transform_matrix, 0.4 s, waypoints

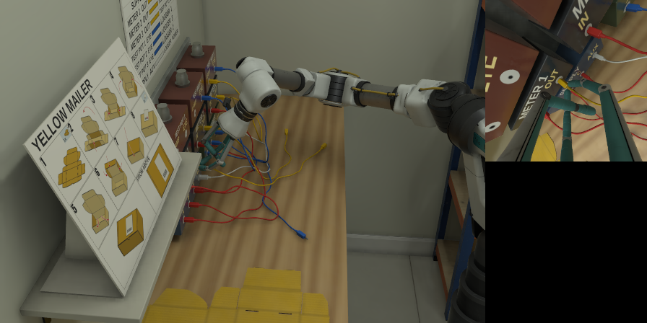R 682 -428 165, 57 -24 -79, -73 30 -62, 38, tips 0 53 154, 11 5 200, -9 8 199. Base. Camera 891 946 1038, -20 -82 -53, -97 25 -3
matrix: -0.382 -0.729 0.568 0.682 -0.924 0.300 -0.236 -0.428 0.002 -0.615 -0.788 0.165; gripper: 0.038; thumb: 0.000 0.053 0.154; index: 0.011 0.005 0.200; middle: -0.009 0.008 0.199
base: 0.000 0.000 0.000

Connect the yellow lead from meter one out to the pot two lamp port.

thumb: 0.000 0.053 0.155; index: 0.010 0.005 0.200; middle: -0.009 0.007 0.199
